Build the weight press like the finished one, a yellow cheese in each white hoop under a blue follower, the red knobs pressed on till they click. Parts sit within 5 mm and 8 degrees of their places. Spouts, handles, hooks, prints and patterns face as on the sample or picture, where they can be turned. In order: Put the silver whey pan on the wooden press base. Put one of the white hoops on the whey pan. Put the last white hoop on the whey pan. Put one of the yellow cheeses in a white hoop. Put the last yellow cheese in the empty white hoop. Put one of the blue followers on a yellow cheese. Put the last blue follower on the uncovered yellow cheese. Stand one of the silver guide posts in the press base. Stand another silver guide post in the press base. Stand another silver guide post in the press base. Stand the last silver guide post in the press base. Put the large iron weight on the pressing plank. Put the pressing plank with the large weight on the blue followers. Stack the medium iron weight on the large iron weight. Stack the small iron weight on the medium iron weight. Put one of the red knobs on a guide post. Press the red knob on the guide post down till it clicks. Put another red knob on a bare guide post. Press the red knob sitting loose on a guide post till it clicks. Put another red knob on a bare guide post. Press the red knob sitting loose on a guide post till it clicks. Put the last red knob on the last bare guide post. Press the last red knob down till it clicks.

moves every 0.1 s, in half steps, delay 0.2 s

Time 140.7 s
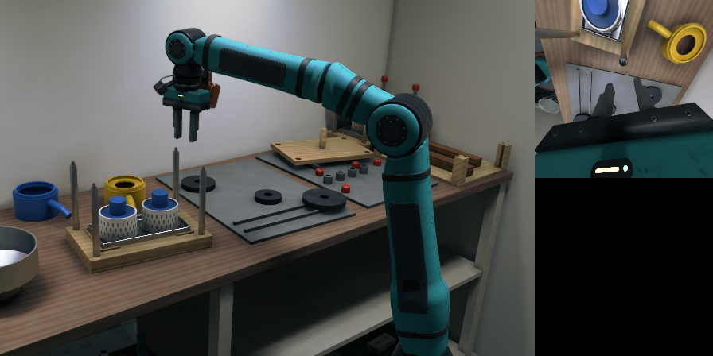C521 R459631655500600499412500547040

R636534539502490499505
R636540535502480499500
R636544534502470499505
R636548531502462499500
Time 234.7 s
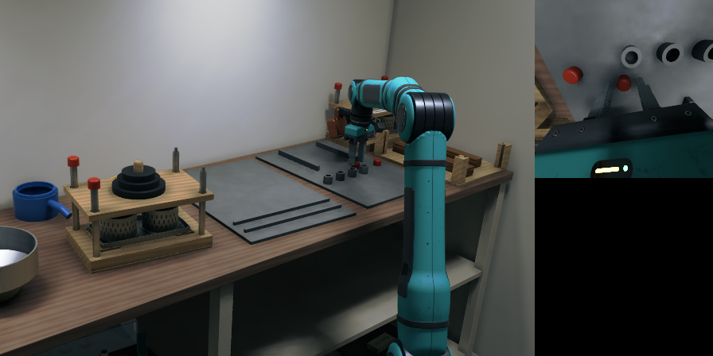C521 R583681762500600500436500423043

hold
R499498498500500500460
R499496498500500500460
R499496498500500500461
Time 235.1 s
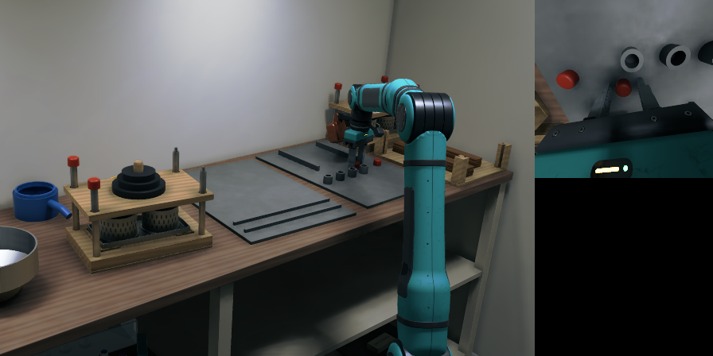C521 R583683762500600500436500423039

hold
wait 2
R493472488
R482446476
R462426448
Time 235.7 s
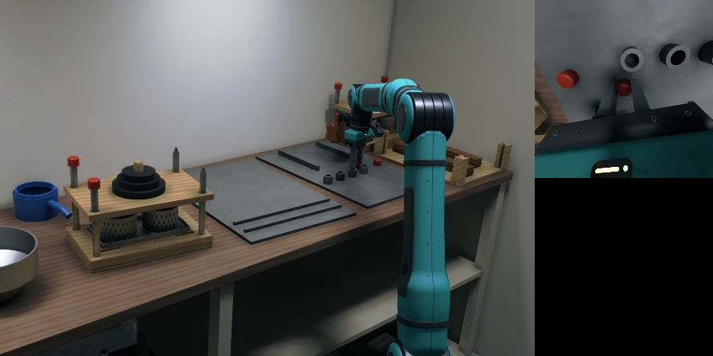C521 R583683761500600500436500423024

R442422424
R428426404
R420434395
R418440389
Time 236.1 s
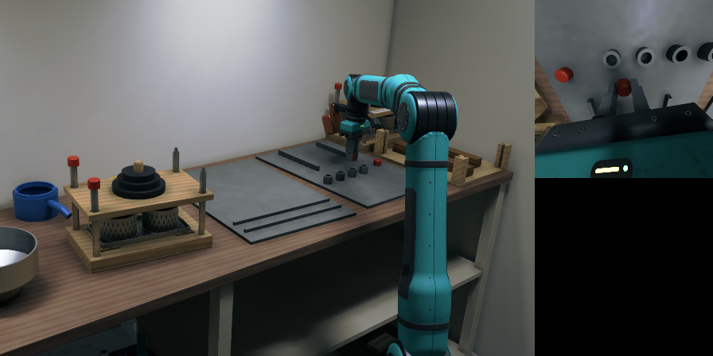C521 R575671752500600500436500423024

R417442387
R415446386
R415446386
R414450384
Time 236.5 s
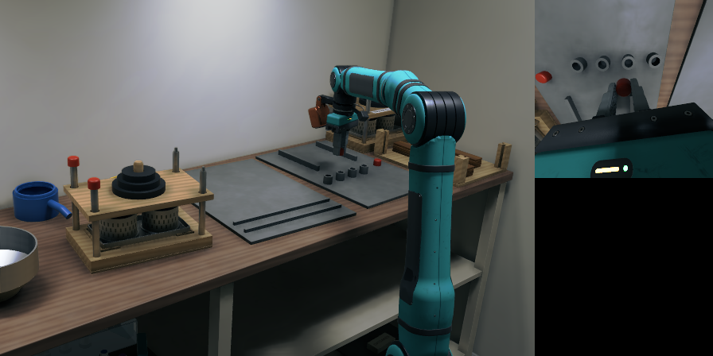C521 R562662735500600500436500423024

R414450384
R414452384
R413452385
R414454384
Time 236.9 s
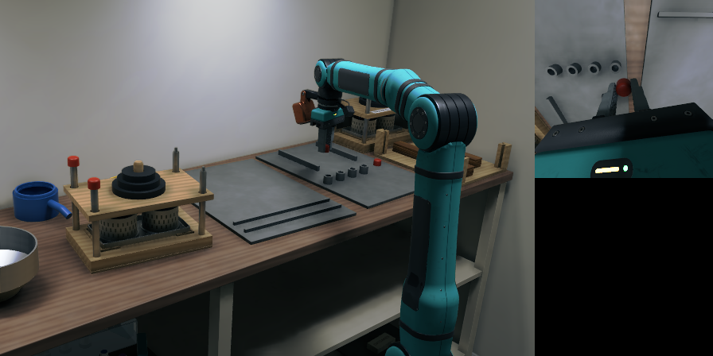C521 R548655717501600500436501423024

R414454384
R414456384
R414456384
R414458384
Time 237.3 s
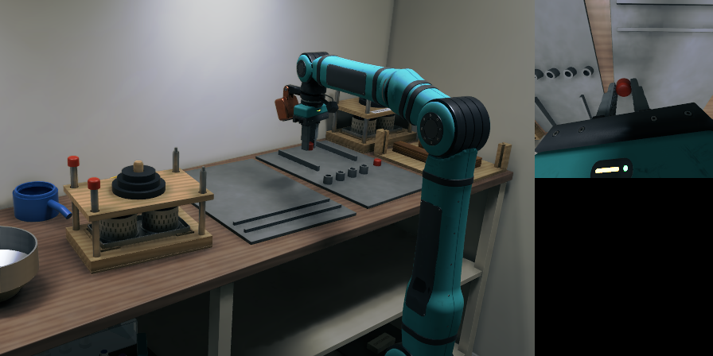C521 R534648699501600500436501423024

R414458384
R414458384
R413460383
R413460383
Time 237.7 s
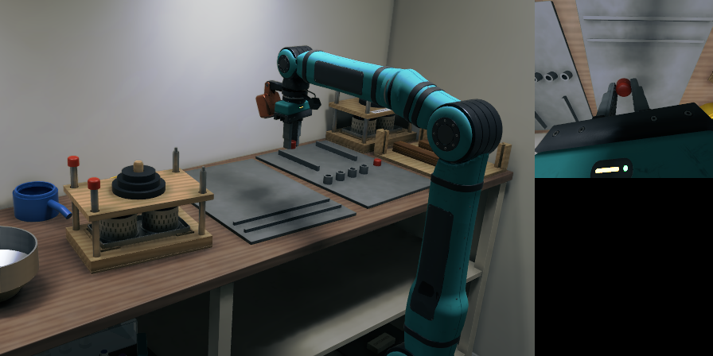C521 R521642681501600500436501423024

R413462383
R411464384
R413464383
R413466383
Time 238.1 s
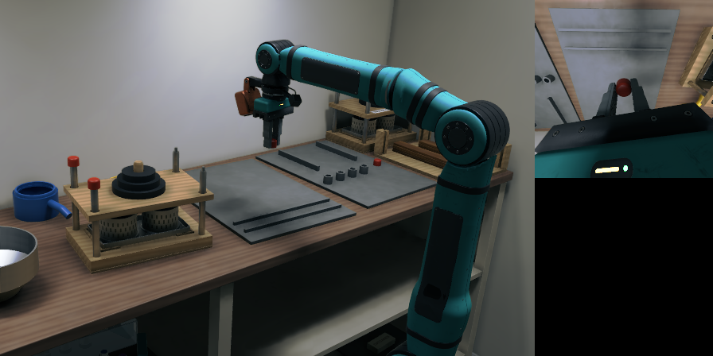C521 R507636662501600501436501423024

R412466381
R412468381
R412470381
R412472381
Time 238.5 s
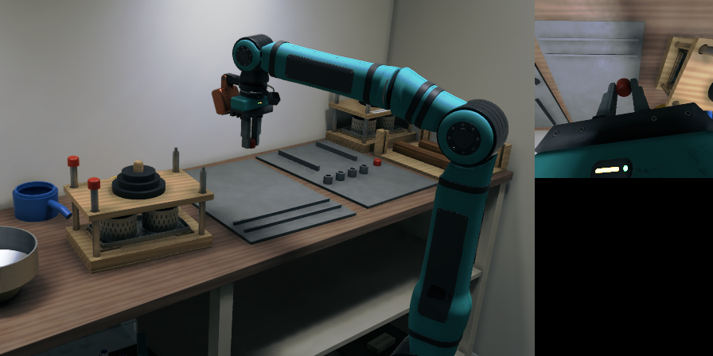C521 R493631644501600501436501423024

R410478382
R414484387
R420490395
R437500415
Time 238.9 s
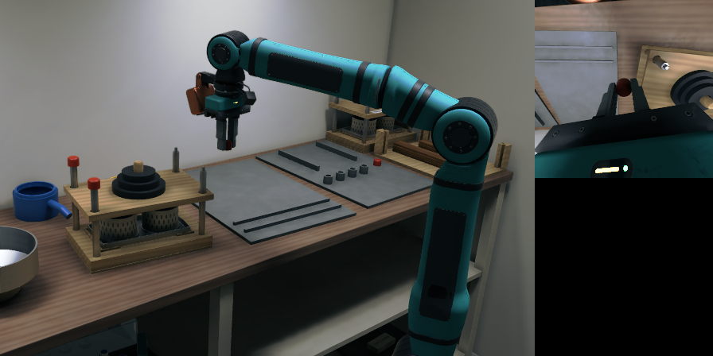C521 R478627626501600501436501423024

R456510438
R475516464
R490516482
R498512494
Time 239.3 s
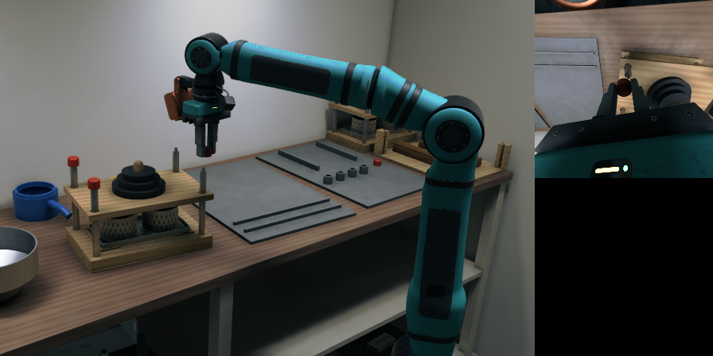C521 R470628614500600500436500423024

hold
hold
R502498499
hold
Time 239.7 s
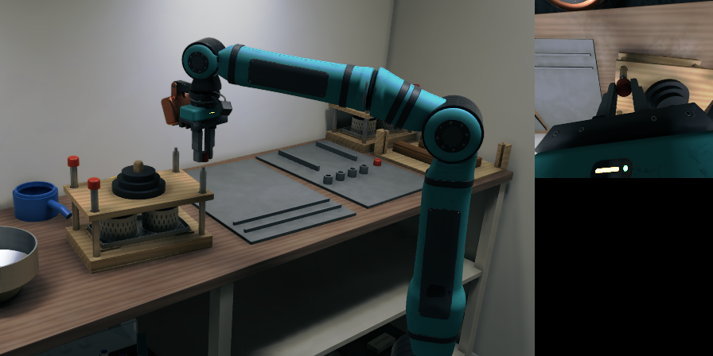C521 R469630614500600500436500423024

hold
hold
hold
R506498501
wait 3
R504496499
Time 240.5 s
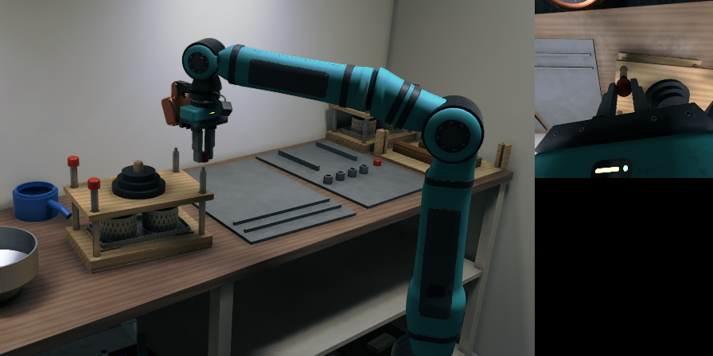C521 R470630614500600500436500423024

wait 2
R504512499
R503526497
R503534497
R503530497
hold
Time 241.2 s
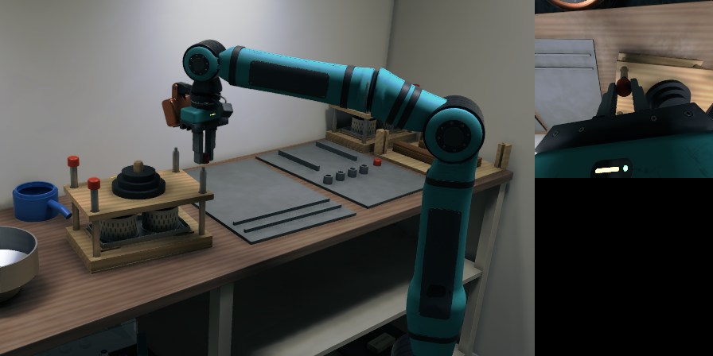C521 R470633614500600500436500423024

hold
hold
hold
R503498500500500500510
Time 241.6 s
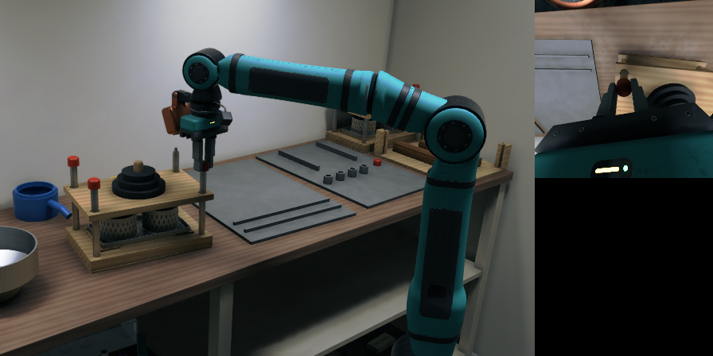C521 R470636614500600500436500423024

R503498500500500500509
hold
hold
R503494497
R503482497
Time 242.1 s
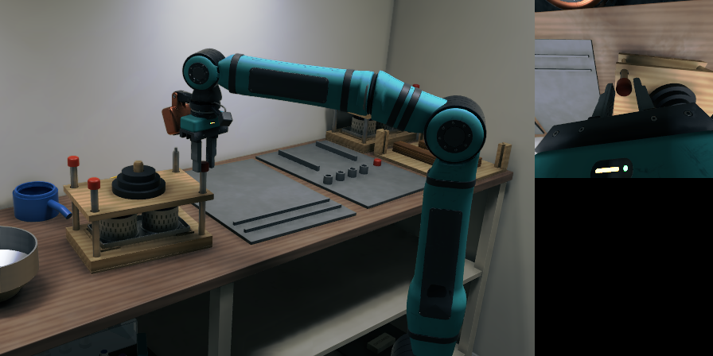C521 R470636614500600500436500423033

R503468497
R502464499
R502468499
R503480500
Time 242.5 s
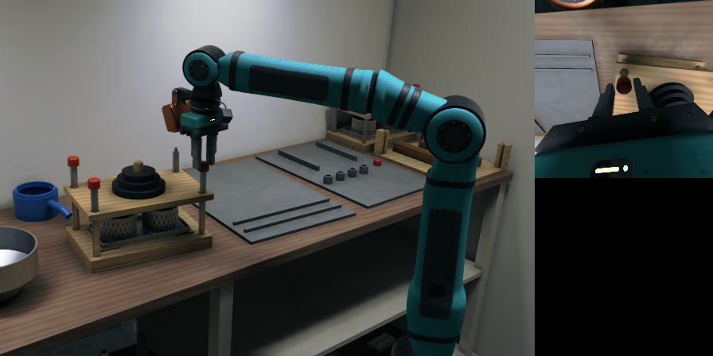C521 R470633614500600500436500423033

R504488499
hold
R502496499501500502467
R502496499
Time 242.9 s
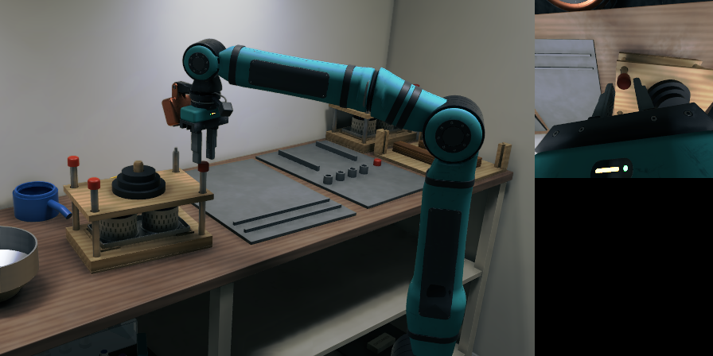C521 R470631614500600500436500423033

hold
hold
R504498499
R504504499
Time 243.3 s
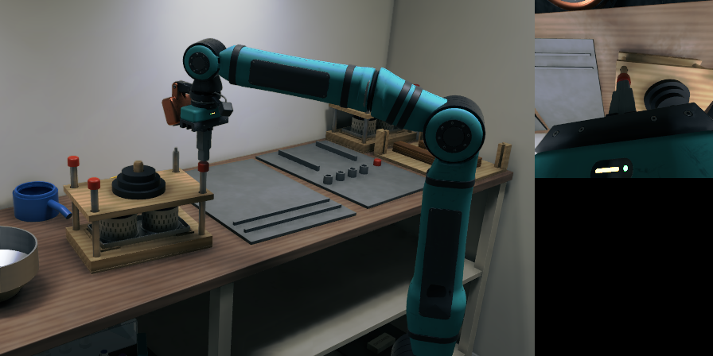C521 R470630614500600500436500423000

R503512500
hold
R502506499
hold
hold
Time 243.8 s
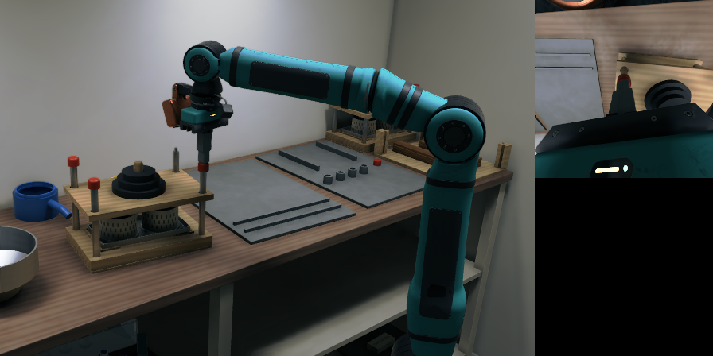C521 R470632614500600500436500423000

R502512499
R500524500
R500534500
R497542500
hold
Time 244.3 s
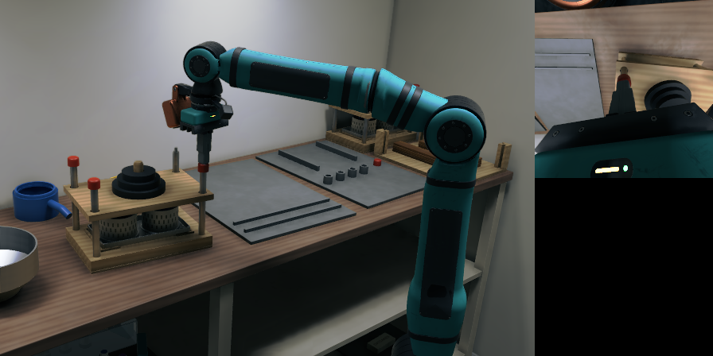C521 R470632614499600500436500423000

hold
R497530500
R500520500
R502510499
R503504497
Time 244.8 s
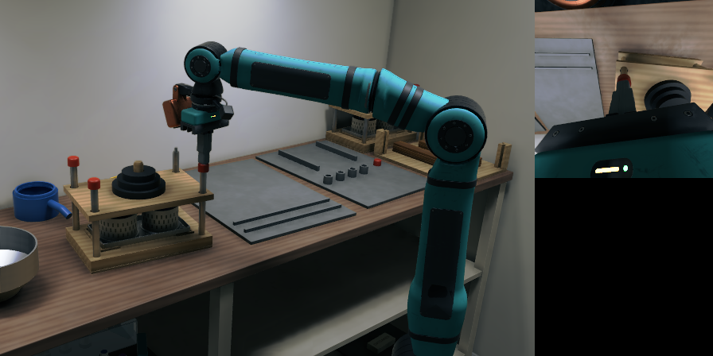C521 R470632614499600500436500423000

R503502497
hold
hold
hold
R516482513
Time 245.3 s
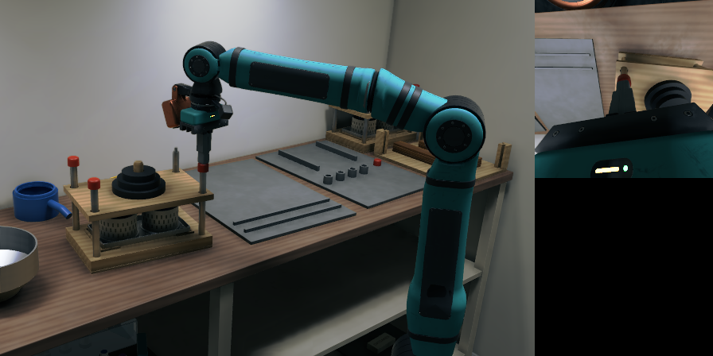C521 R470632614500600500436500423000

R530466530
R555462561
R576472585
R591490604
R598502611500500500510
